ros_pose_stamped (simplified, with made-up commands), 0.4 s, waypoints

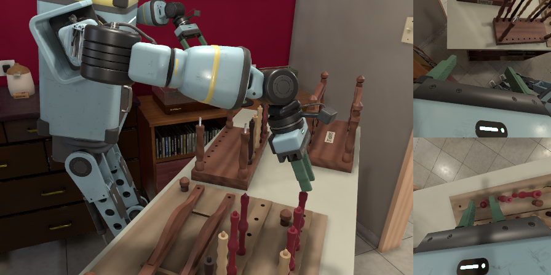R 520 -586 208, 37 -19 -91, -45 -89 0, 32. L 339 351 296, 49 -42 -76, -64 -77 0, 110. Base. Camera 265 -1178 585, 7 90 -42, 100 -7 2
right_pose: {position: {x: 0.5201, y: -0.5857, z: 0.2081}, orientation: {x: 0.950, y: -0.227, z: 0.209, w: 0.050}}
right_gripper: {position: 0.0322}
left_pose: {position: {x: 0.3387, y: 0.3505, z: 0.2965}, orientation: {x: 0.882, y: -0.321, z: 0.322, w: 0.119}}
left_gripper: {position: 0.1100}
base: {forward: 0.0000, left: 0.0000, turn_left: 0.000}

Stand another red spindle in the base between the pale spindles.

right_pose: {position: {x: 0.5203, y: -0.5854, z: 0.1626}, orientation: {x: 0.950, y: -0.227, z: 0.209, w: 0.050}}
left_pose: {position: {x: 0.3390, y: 0.3505, z: 0.2965}, orientation: {x: 0.883, y: -0.321, z: 0.322, w: 0.119}}
base: {forward: -0.0001, left: -0.0001, turn_left: 0.000}
